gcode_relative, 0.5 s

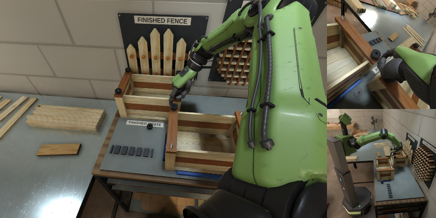R 484 -413 1044, -9 -10 -99, 31 94 -12, 0, tips 33 78 94, 28 110 121, 5 40 64, -10 38 59. Base. Head -35 47. Camera 115 -46 1517, 56 -39 -73, -58 -82 0

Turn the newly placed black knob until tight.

G91 G1 X-9.5 Y22.7 Z-0.7 A0.9 B0.7 C7.5 S0.0
